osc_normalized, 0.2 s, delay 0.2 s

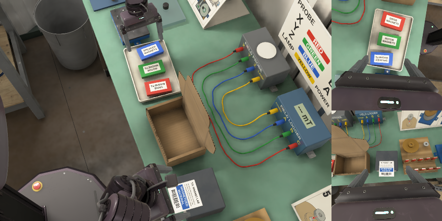R 466 -156 203, 59 8 -80, 13 -99 0, 110. L 500 384 80, 6 -34 -94, -98 -17 0, 104. Base. Camera 385 -351 1142, 11 40 -91, 97 -24 1

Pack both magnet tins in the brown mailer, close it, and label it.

[0.003, 0.000, -0.001, 0.000, 0.000, 0.000, -1.00, 0.039, 0.004, -0.118, 0.005, 0.002, 0.007, -0.89, 0.000, 0.000, 0.000]
